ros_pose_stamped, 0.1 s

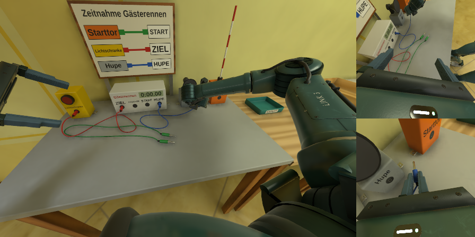R 583 -355 55, 49 -61 -62, -79 -62 -1, 13. L 456 145 245, 18 -78 -61, -92 9 -38, 110. Base. Camera 109 -32 397, 72 -29 -62, -38 -93 0
right_pose: {position: {x: 0.5829, y: -0.3549, z: 0.0548}, orientation: {x: 0.810, y: -0.396, z: 0.393, w: 0.184}}
right_gripper: {position: 0.0127}
left_pose: {position: {x: 0.4560, y: 0.1454, z: 0.2448}, orientation: {x: 0.542, y: -0.714, z: 0.405, w: 0.183}}
left_gripper: {position: 0.1100}
base: {forward: 0.0000, left: 0.0000, turn_left: 0.000}

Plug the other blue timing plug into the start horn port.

right_pose: {position: {x: 0.5743, y: -0.3400, z: 0.0619}, orientation: {x: 0.841, y: -0.327, z: 0.403, w: 0.151}}
right_gripper: {position: 0.0004}
left_pose: {position: {x: 0.4560, y: 0.1453, z: 0.2448}, orientation: {x: 0.542, y: -0.714, z: 0.405, w: 0.183}}
base: {forward: 0.0003, left: 0.0000, turn_left: 0.000}
